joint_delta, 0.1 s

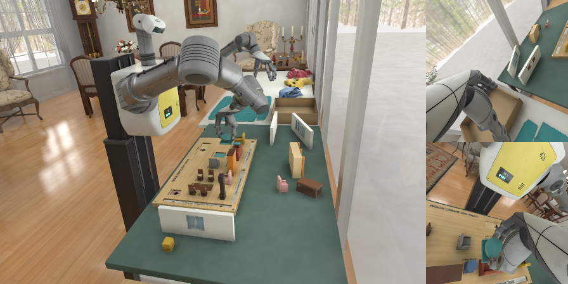R joints 106 54 -114 114 -34 57 75, 389 -75 136, 0 0 -100, -87 49 0, 42, tips 14 20 134, 26 78 135, 7 79 135, -11 47 60. L joints -6 81 34 115 99 -83 -8, 473 541 235, 0 0 -100, -87 50 0, 104, tips 9 10 133, 25 -112 135, 7 -113 135, -11 -113 131. Torso joints 638. Base. Camera 645 -1125 596, -26 87 -41, 96 25 -8

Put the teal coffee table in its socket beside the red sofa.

R478437486529478402538485t502529493i498485497m500486496r500500500 L500500501500500500500500t500500500 B500500500
